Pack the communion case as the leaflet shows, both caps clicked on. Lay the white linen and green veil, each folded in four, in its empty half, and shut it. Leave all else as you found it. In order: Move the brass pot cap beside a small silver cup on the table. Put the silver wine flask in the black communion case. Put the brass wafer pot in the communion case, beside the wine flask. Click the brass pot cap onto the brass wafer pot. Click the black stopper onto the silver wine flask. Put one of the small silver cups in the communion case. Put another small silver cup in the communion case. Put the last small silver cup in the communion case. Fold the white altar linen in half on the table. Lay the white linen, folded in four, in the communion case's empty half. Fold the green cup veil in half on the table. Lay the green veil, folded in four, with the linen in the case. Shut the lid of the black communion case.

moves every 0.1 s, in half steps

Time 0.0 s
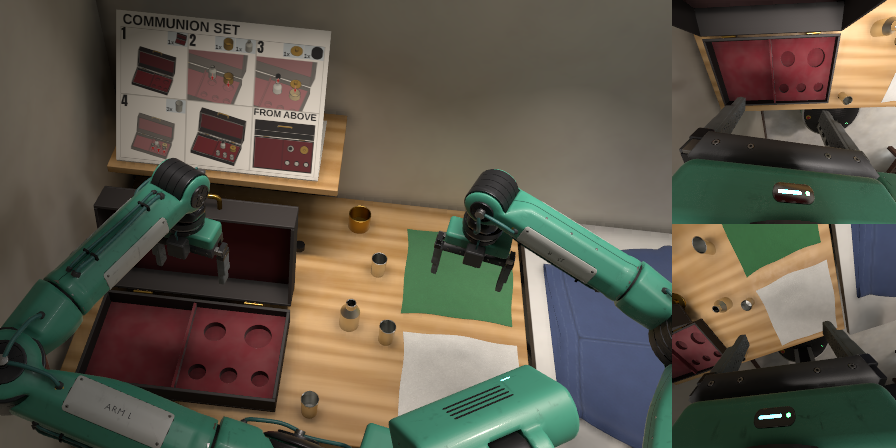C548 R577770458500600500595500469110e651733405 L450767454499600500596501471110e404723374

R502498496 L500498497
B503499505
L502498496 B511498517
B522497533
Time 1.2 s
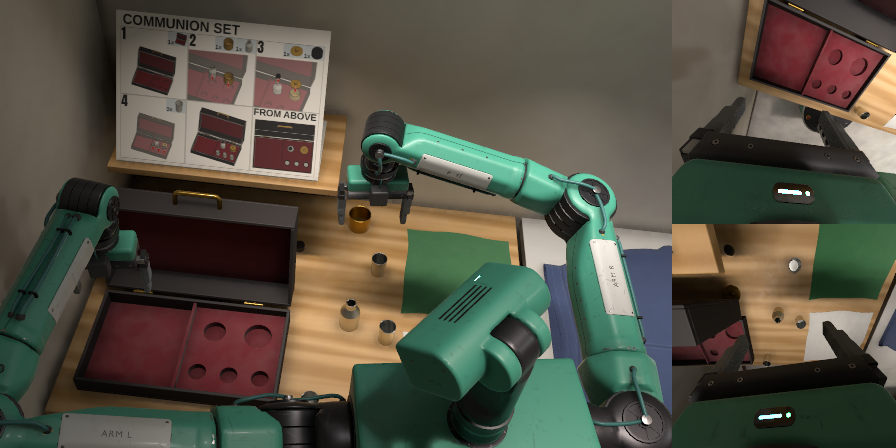C548 R532770493501600500600499507110e622733470 L415767442500600500600501509110e403723350

B513498519
hold
hold
hold
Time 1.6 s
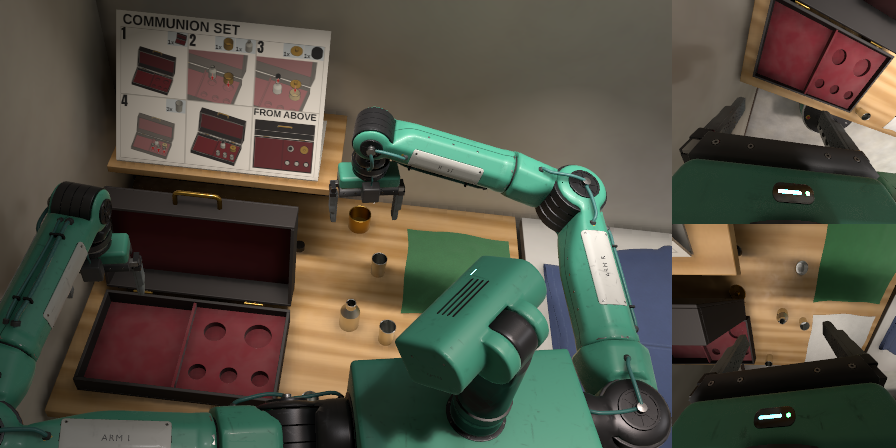C548 R530770494500600500600500509110e618733475 L414767440499600500599501511110e403723348

hold
hold
hold
hold
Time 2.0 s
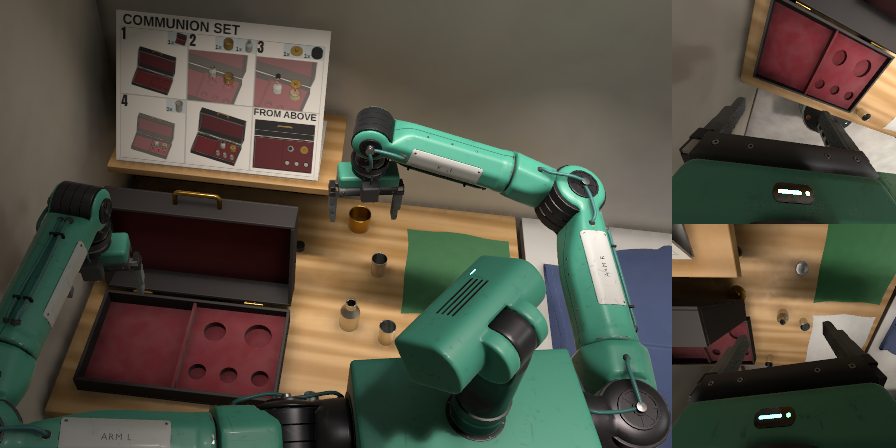C548 R529770494501600500600500509110e618733475 L414767441499600500599501511110e403723349

hold
hold
hold
R503522498494508499460
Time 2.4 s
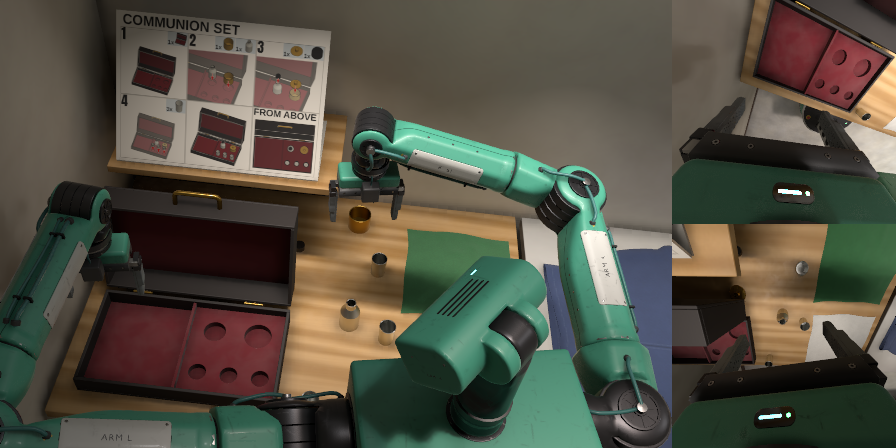C548 R529770494500600500600500509110e618733475 L414767440499600500599501511110e403723349

R505546496487514500460
R509554496483522500460
R512550496478528501500
R514540495476528501500
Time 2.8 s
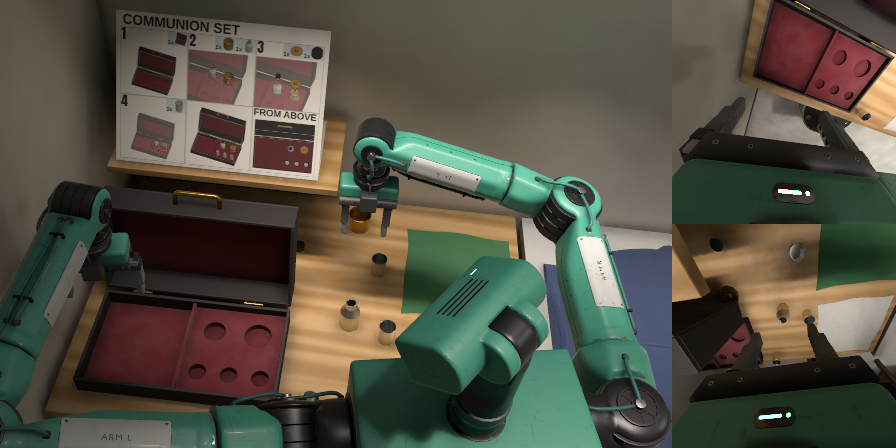C548 R531782494499599485600500491067e620741476 L414767441499600500599501511110e403723349

R515528496477528503500
R513518498476528505500
R512516496476528505500
R509524498478530507500
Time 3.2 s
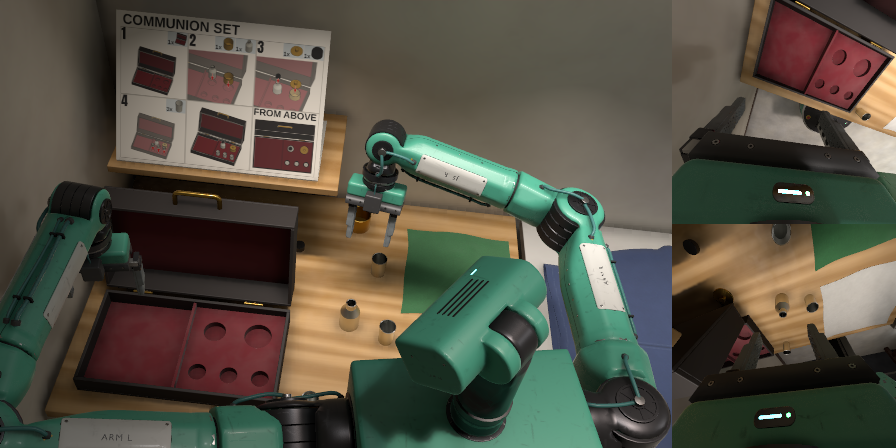C548 R533787493491595469595500470067e623749476 L414767441499600500599501511110e403723349

R504534499479530509500
R500546497477528510500
R495556496478528511500
R489570498480530513500
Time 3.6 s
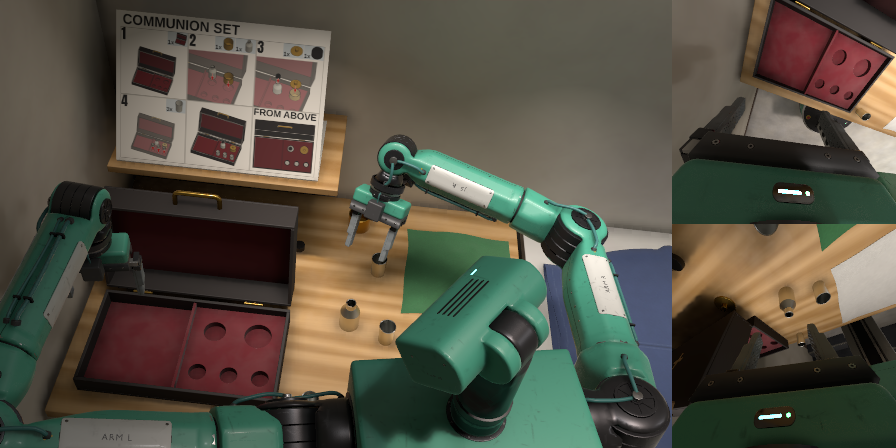C548 R533797493478588459588500452067e628760476 L414767441499600500599501511110e403723349

R484578502480530513500
R480580507481528514500
R480572513481528514500
R481558524482530516500
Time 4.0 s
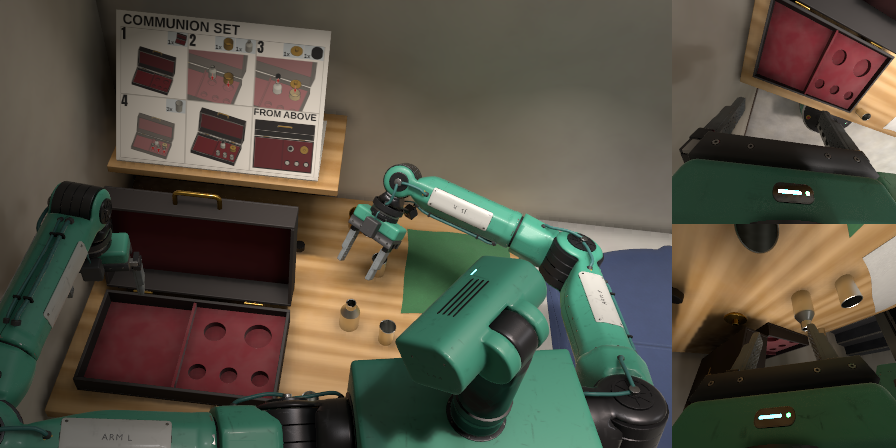C548 R528815496457577453573499432067e631775473 L414767441499600500599501511110e403723349

R482544536483530518500
R481526547484530519500
R474516552486528518500
R455516544487528520500
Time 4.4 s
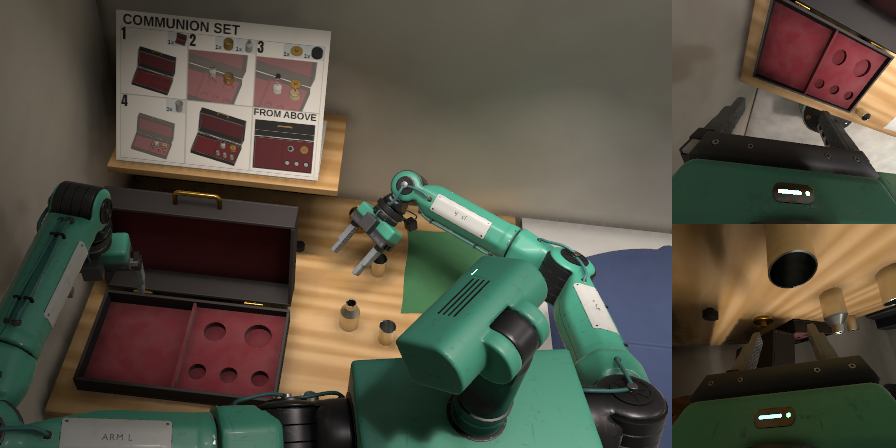C548 R522821506437564456557500418067e629784470 L414767441499600500599501511110e403723349

R435522527489528518500
R422530504492524516500
R421530485494518512500
R439524479496510508500
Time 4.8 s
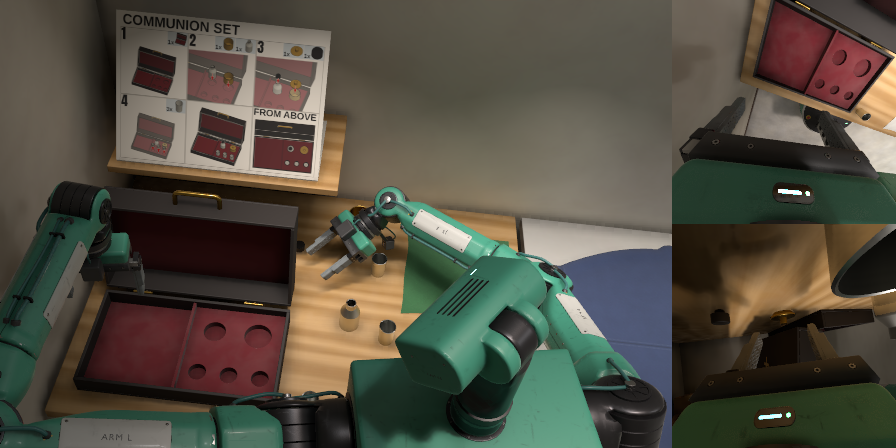C548 R506828507425554463543499410067e620792467 L414767441499600500599501511110e403723349

R461516482499506506500
R483506490
R496500495
hold
hold
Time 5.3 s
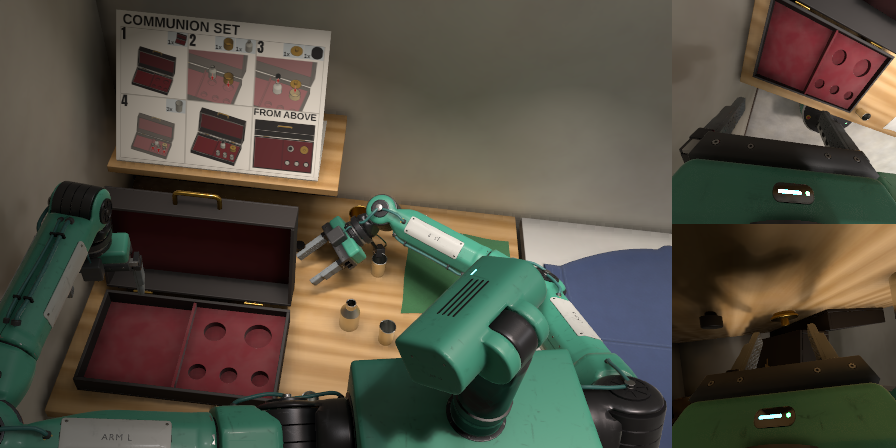C548 R502830505423553465542500409067e617794466 L414767441499600500599501511110e403723349

hold
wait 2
R505496496
hold
hold
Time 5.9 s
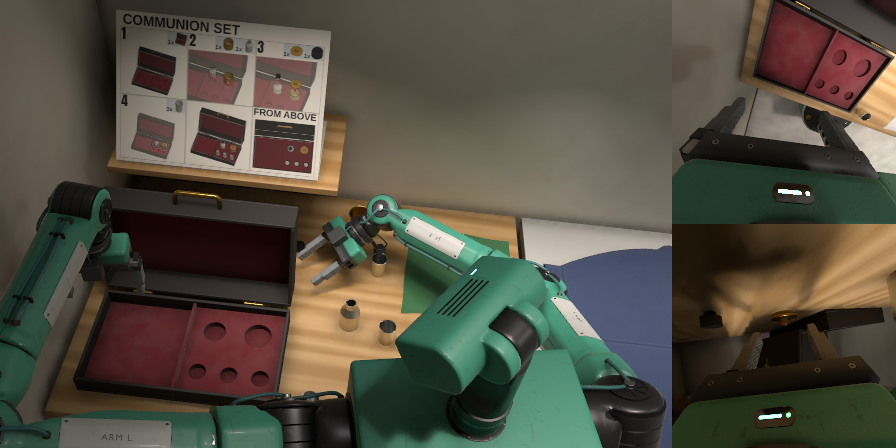C548 R503830505423553465542500409067e617794466 L414767441499600500599501511110e403723349

hold
R486510491
R470522483
R464528479
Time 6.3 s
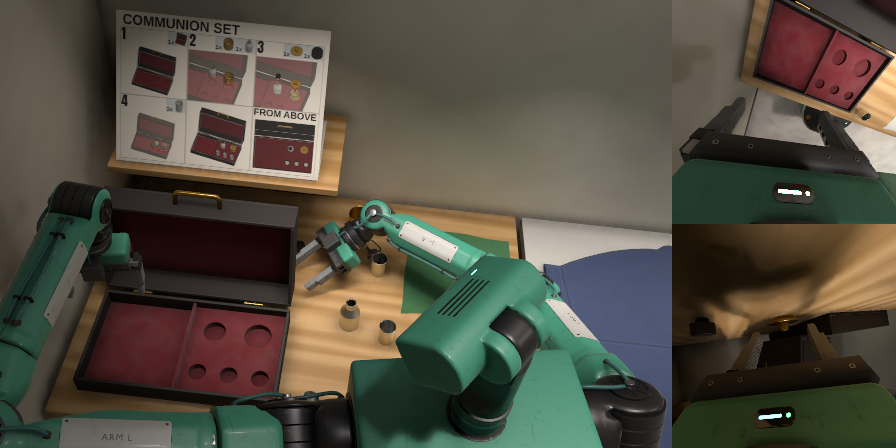C548 R499832504423553465542500409067e614795465 L414767441499600500599501511110e403723349

R464522479
R470516483
R472510483
R476508485
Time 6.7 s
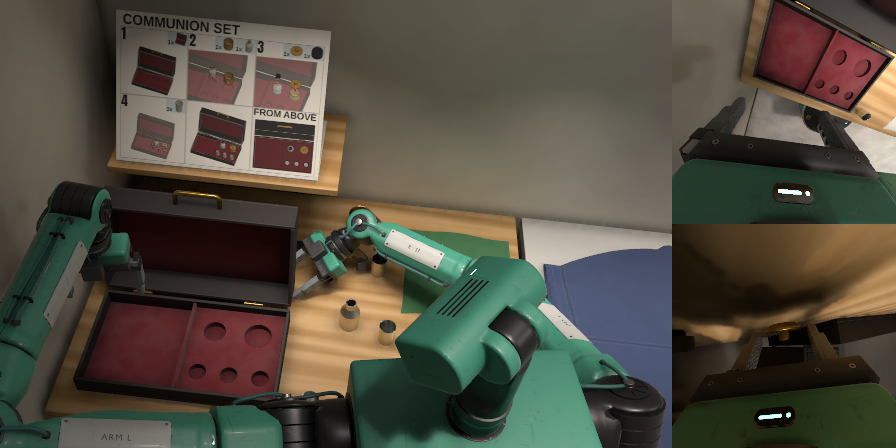C548 R491837500423553464542500409067e608797464 L414767441499600500599501511110e403723349

R479506486
R488502491
hold
hold
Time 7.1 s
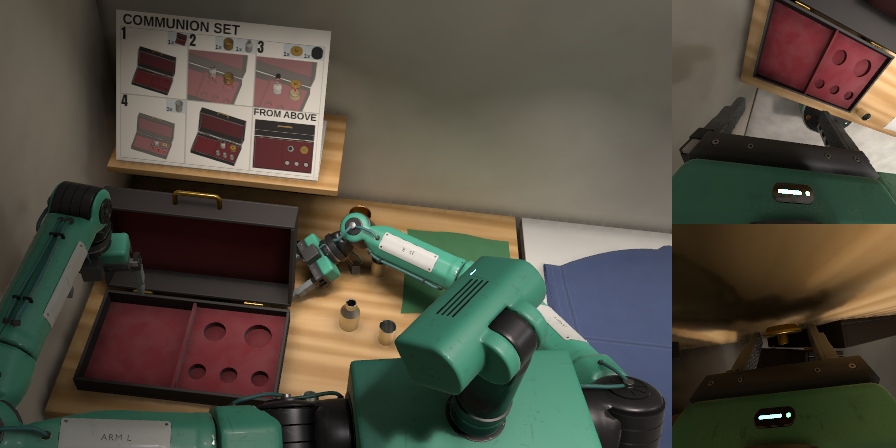C548 R489838499423553465542500409067e605797463 L414767441499600500599501511110e403723349

R502496499500500500478
R502496499
hold
hold
R507496500
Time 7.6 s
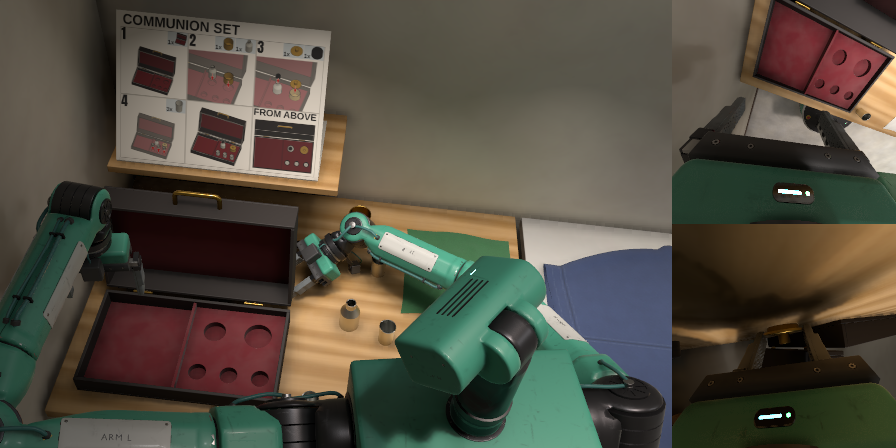C548 R488838499423553465542500409055e605797463 L414767441499600500599501511110e403723349

R520492507
R536488515
R551482521
R558478524
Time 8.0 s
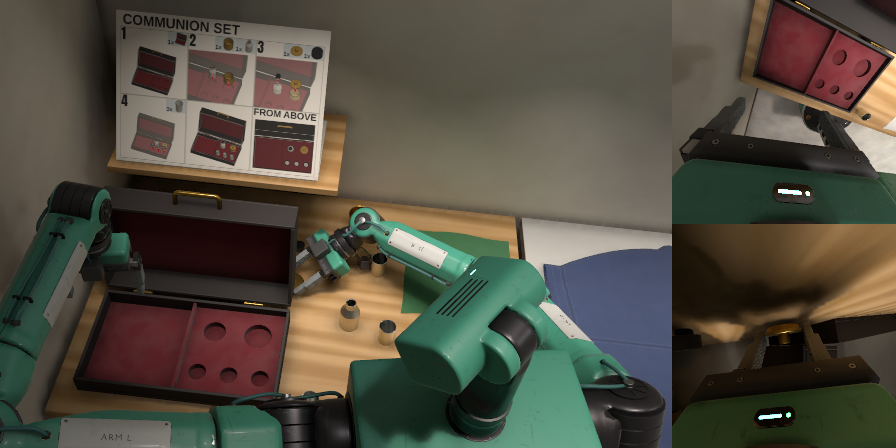C548 R494836501423553465542500409055e611797464 L414767441499600500599501511110e403723349

R551478521
R539482515
R520488507
R507494500
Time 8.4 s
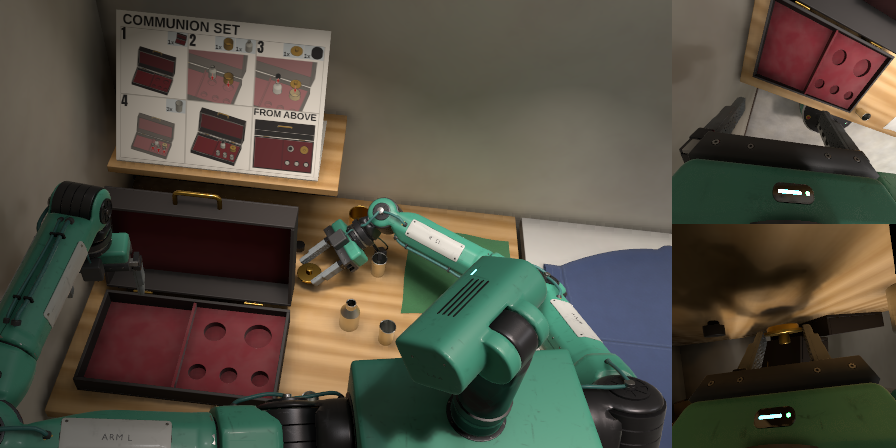C548 R504833506423553465542500409055e617795465 L414767441499600500599501511110e403723349

hold
hold
hold
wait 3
R519476498500506500500
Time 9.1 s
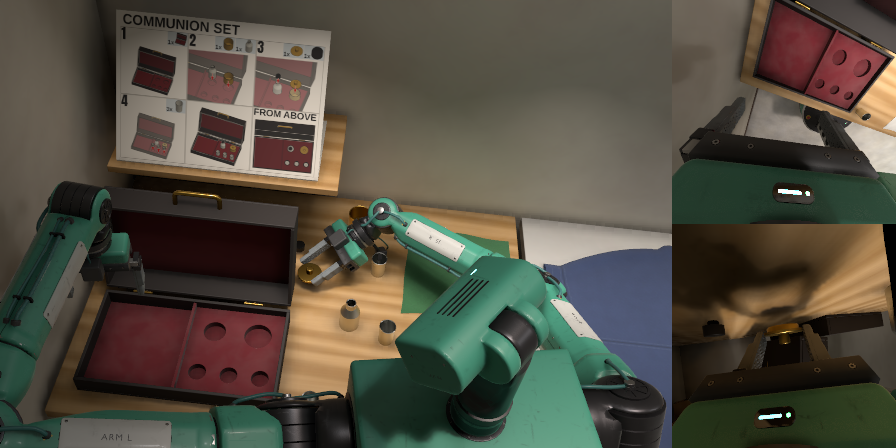C548 R504833506423553465542500409055e617795465 L414767441499600500599501511110e403723349

R536452498500512500500
R549430485500518500500
R549420465498520501500e596474505
R528428438500518503500
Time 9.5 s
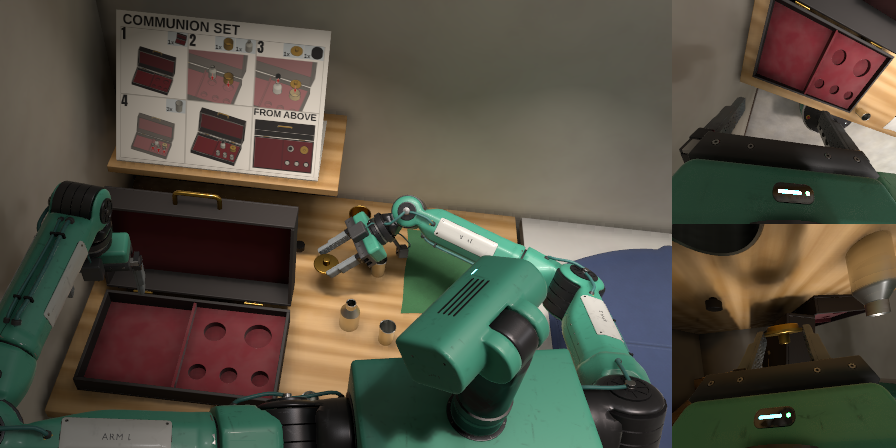C548 R512820502419553475530500405055e635792467 L414767441499600500599501511110e403723349

R502446413500514500500
R487466397500510500500
R486480392498506501500
R498492391498504501500
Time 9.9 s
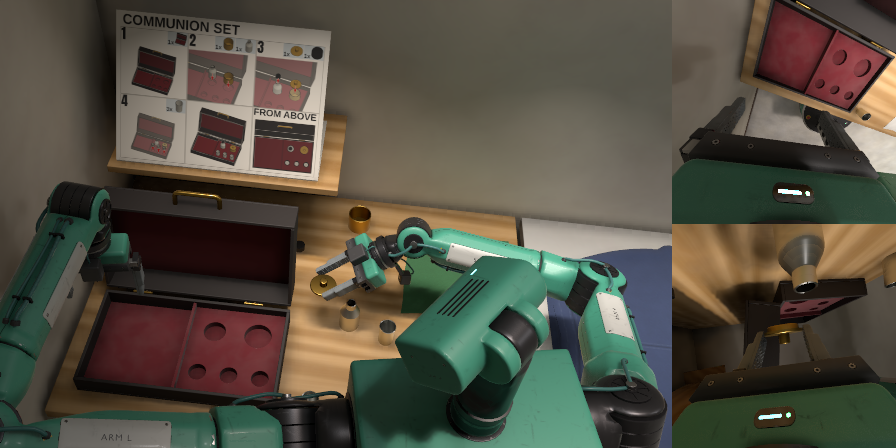C548 R510811479417553482521500402055e645788466 L414767440500600500599501511110e403723349

R508500391500504500500
R509512390500506500500
R502524393498510501500
R486540402498514501500
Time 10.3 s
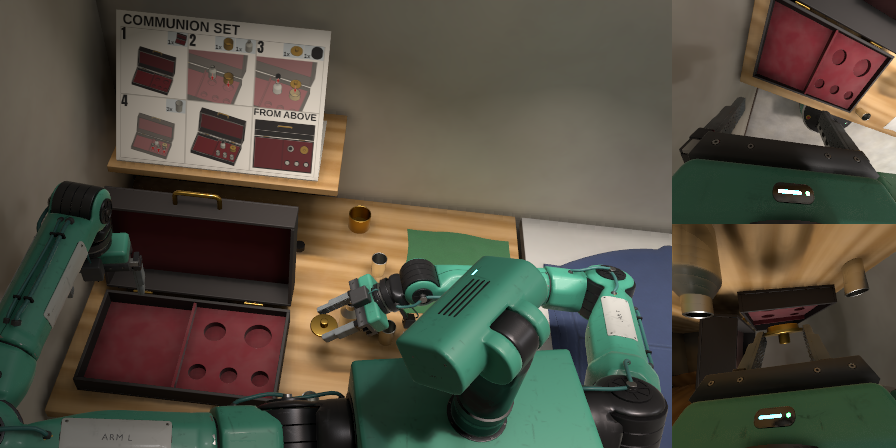C548 R510815456416553488515500401055e650789465 L414767440499600500599501511110e403723349

R474552417500518500500
R477566443500516500500
R486574468500510500500
R495566486
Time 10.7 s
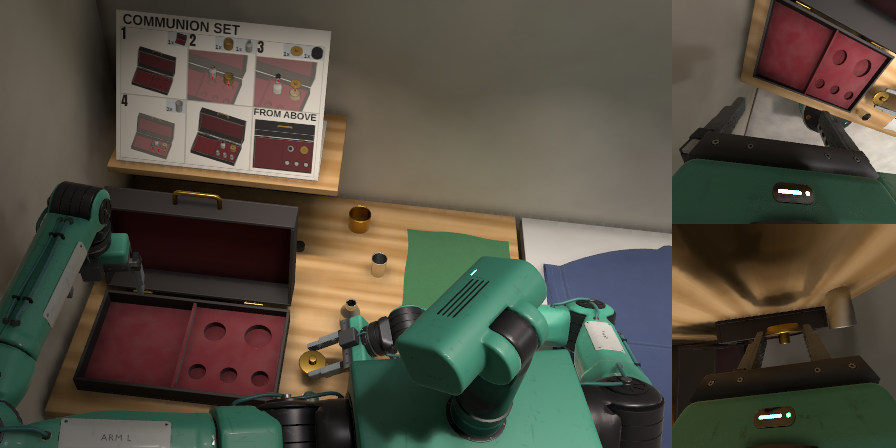C548 R506830445415553495505500400055e645806457 L414767440499600500599501511110e403723349

R499548496e499522486
R502536499e500510493
R502528499e501508494
R502514499e500504497
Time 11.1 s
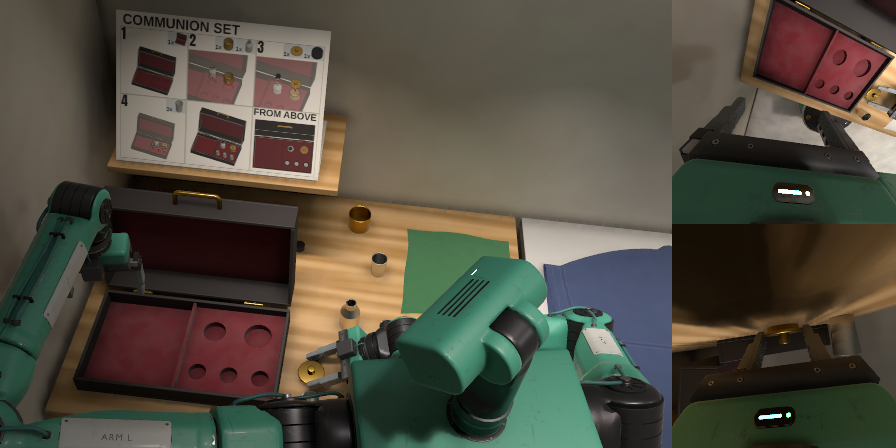C548 R506838445415553495506500400055e645809454 L414767441499600500599501511110e403723349

hold
hold
R503500500500502500512
hold
hold
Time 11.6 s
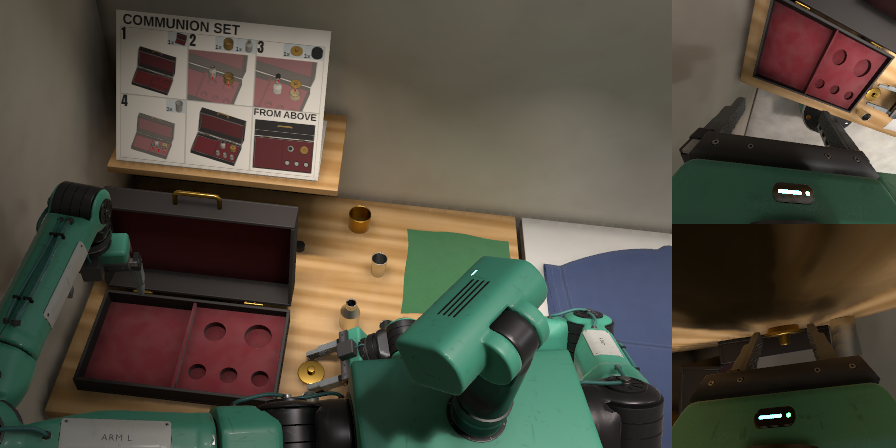C548 R506838445415553496505500400067e645810453 L414767440499600500599501511110e403723349

hold
R503494498
R510476497501498494500
R520458497500498487500
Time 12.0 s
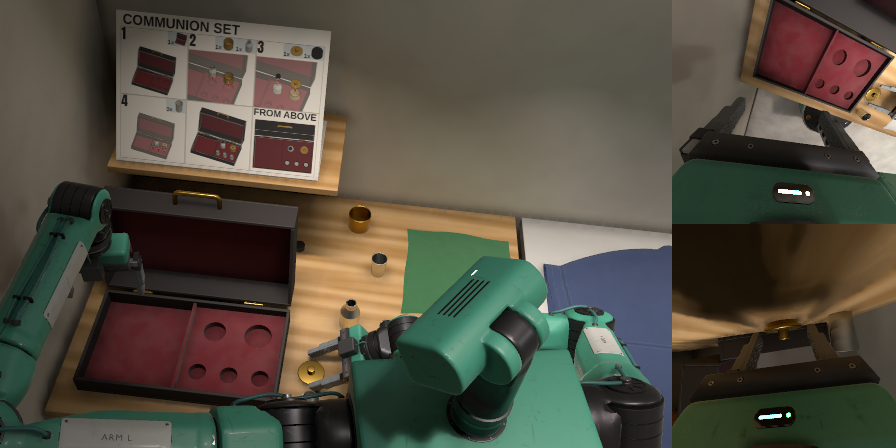C548 R507835445417555496505500400067e645809454 L414767440499600500599501511110e403723349

R538454497502498476500e502442539
R552464496503498468500e503432543
R555476496503496468500e502434539
R552484496501496469500
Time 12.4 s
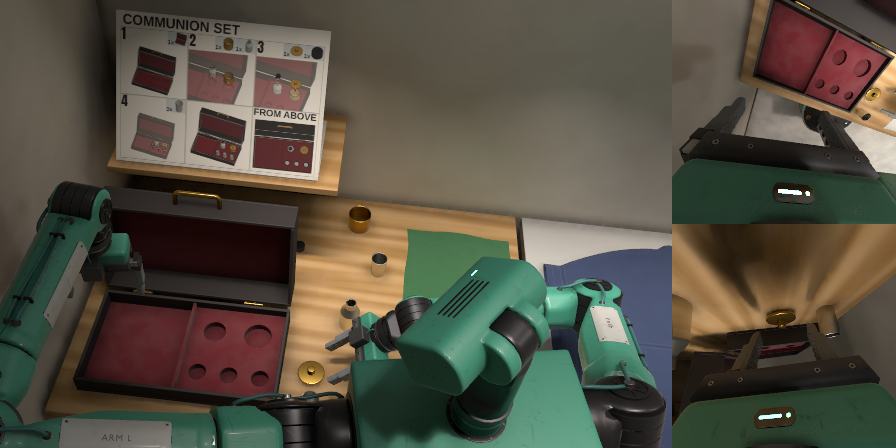C548 R517828445431572495507500400067e646796462 L414767440499600500599501511110e403723349

R540490497502498476500
R528494497501498484500
hold
R506498498500500497500
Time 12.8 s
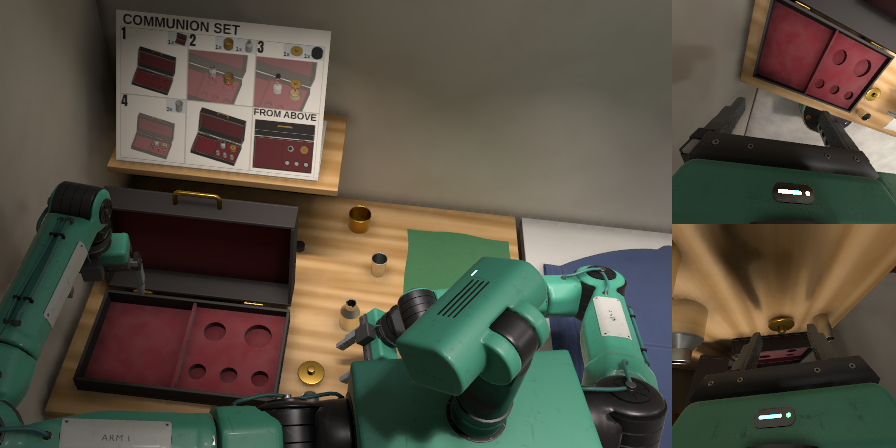C548 R522827445439579495508500400067e646790465 L414767440499600500599501511110e403723349

hold
hold
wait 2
R499500498
hold
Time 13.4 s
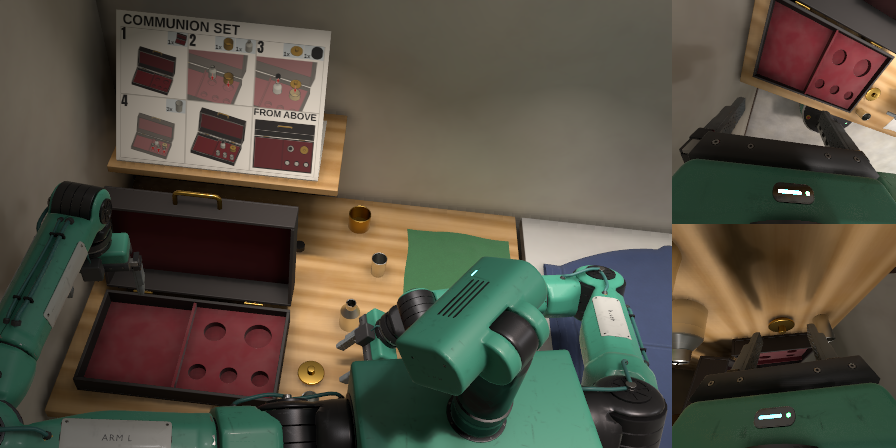C548 R522827445439579495508500400067e646790465 L414767440499600500599501511110e403723349

hold
hold
B497498497
B486493488
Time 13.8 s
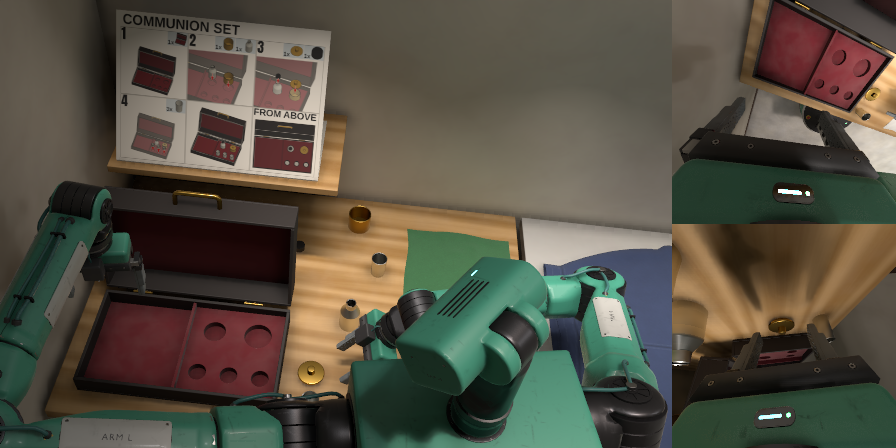C548 R522828444439579495507500400067e646790465 L415768441500600499600500510110e403723349

B472485475
B461479465
B454476460
B453475459
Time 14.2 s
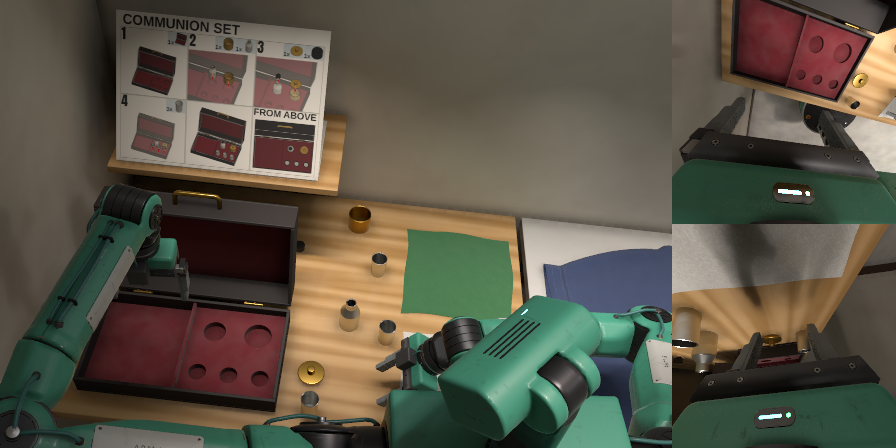C548 R544827431439579502496500400067e666790441 L437767439499600500600501499110e413723349

B458478462
B468483470
B481490482
hold
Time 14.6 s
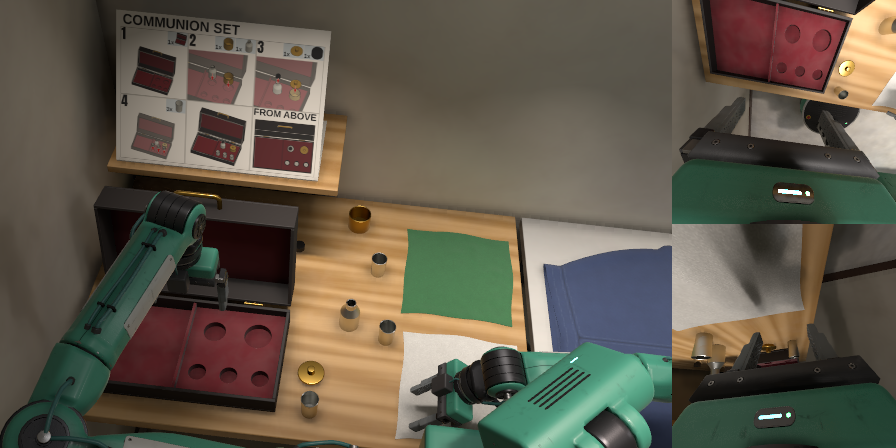C548 R557827420439579507489500401067e682790418 L451767436499600500600501492110e422723350

hold
hold
hold
hold
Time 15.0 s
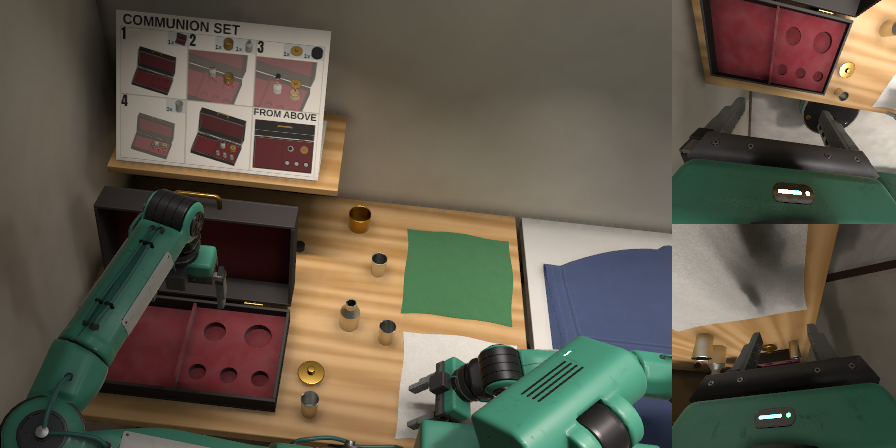C548 R556828422439579506489500401067e682790418 L450768438500600500600500492110e422723350

hold
hold
hold
hold
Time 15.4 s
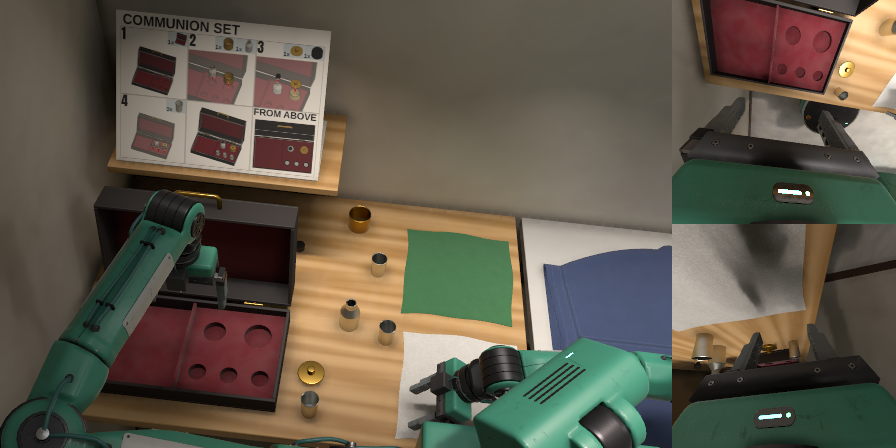C548 R556827421439579507489500401067e682790418 L450767437499600500600501492110e422723349

hold
R527486499498500491463 L506524498503504500460
R557478502498500481500 L511554502506510501460
R582482513499498473500 L527574509509516498465
